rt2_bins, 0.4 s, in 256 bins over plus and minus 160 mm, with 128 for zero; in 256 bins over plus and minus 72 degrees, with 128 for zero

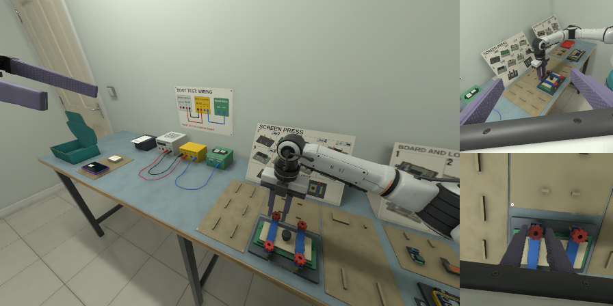R 500 -222 66, 0 0 -100, -59 -81 0, 34. L 463 217 471, 12 -92 -38, -99 -14 3, 128. Base. Camera 160 -12 505, 87 -12 -48, -13 -99 0

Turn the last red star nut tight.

0 128 128 128 128 128 214 187 128 128 128 128 128 128 0 128 128 128
